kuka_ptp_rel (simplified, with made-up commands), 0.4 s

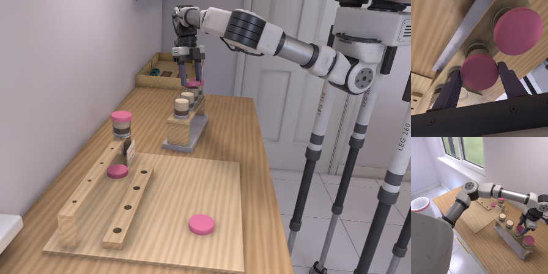R joints 13 108 94 87 67 101 -19, 531 -420 183, -4 24 -97, -99 -16 0, 57. Torso joints 677. Base. Camera 1143 601 515, -51 -75 -42, -84 53 7

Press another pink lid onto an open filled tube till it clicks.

PTP_REL {A1 -4.15, A2 -0.14, A3 -1.87, A4 5.49, A5 1.73, A6 -4.70, A7 -1.38}
GRIP(44.8)
